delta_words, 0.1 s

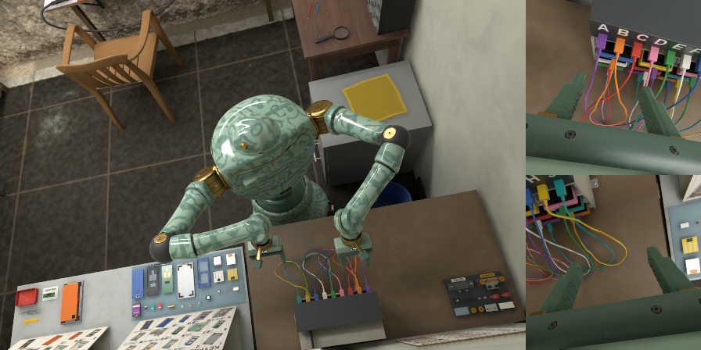R -216 1312 215, 6 93 -36, -99 1 -14, 80. L 70 1328 198, 8 85 -52, -99 0 -14, 67. Base. Camera 1577, -17 91 38, 98 18 0

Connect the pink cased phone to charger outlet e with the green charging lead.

R right 0 L right 41 up 9 away 33 tipaway 5 tipleft 1 open 14 B500500500
